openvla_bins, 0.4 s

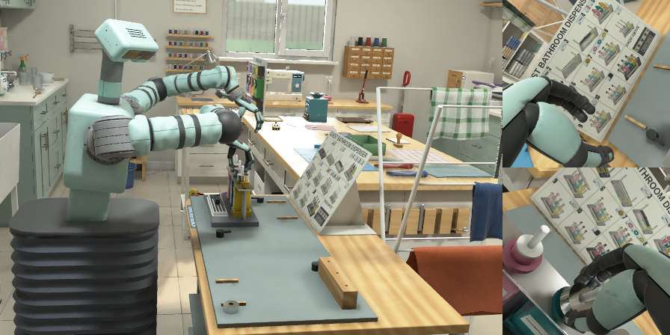R -39 4 1932, -4 97 24, 97 -1 24, 28, tips 10 18 104, 21 57 105, 5 60 105. L -8 -137 2056, -4 97 23, -98 -8 17, 41, tips 13 -13 104, 20 -66 106, 6 -66 105. Base. Camera 631, 5 -97 -24

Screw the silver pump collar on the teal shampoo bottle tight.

128 128 128 128 128 128 114 121 111 131 130 138 130 128 139 131 128 128 128 128 128 128 128 128 128 128 128 128 128 128 128 128 128 128 128
